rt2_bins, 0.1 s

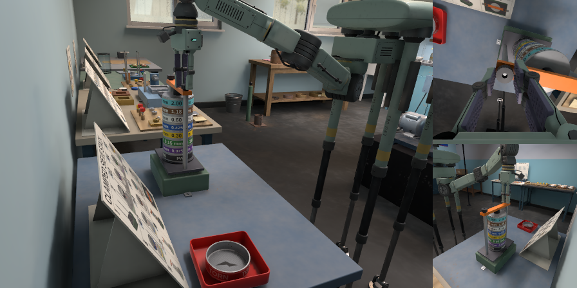R 857 19 367, 0 0 -100, 23 -97 0, 30. Base. Camera 1114 875 525, -36 -86 -37, -93 37 5

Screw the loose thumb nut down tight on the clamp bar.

0 128 128 128 128 128 128 161 128 128 128
